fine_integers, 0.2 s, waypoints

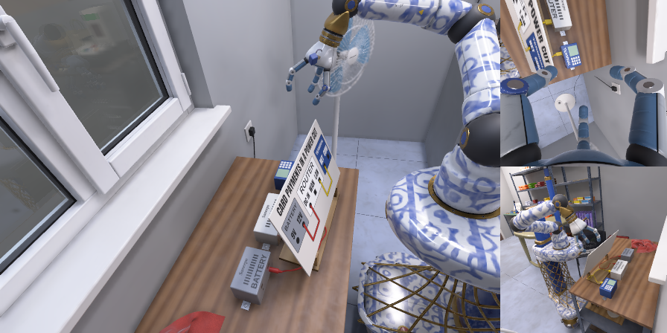R 493 -183 374, 41 19 -89, 72 -67 18, 89, tips 0 -52 147, 45 26 147, -46 26 147. Base. Camera 331 585 771, 36 -67 -65, -93 -34 -16
49273,-18252,37371,-27770,-12694,-7257,8888,0,-5226,14676,4488,2625,14678,-4602,2645,14661,0,0,0

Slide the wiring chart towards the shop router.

49480,-18625,37965,-28305,-12155,-7725,8892,0,-5285,14663,4511,2643,14679,-4619,2648,14663,13,-2,-5
